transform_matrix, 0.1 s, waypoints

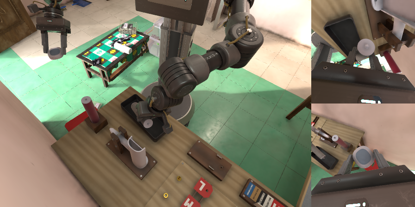R 559 -325 277, 64 20 -74, 30 -96 0, 61. L 629 97 141, -6 -39 -92, 61 -75 28, 37. Base. Camera 956 261 736, -55 -21 -81, -38 93 2
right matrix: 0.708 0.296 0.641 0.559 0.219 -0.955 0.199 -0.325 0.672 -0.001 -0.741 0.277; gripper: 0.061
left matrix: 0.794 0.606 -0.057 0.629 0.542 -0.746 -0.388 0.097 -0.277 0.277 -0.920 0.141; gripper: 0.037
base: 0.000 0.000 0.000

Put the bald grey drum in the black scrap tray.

right matrix: 0.708 0.301 0.639 0.559 0.223 -0.954 0.202 -0.325 0.670 0.000 -0.742 0.276; gripper: 0.050
left matrix: 0.638 0.752 -0.169 0.611 0.613 -0.628 -0.479 0.097 -0.466 0.202 -0.861 0.121; gripper: 0.027
base: 0.000 0.000 0.001
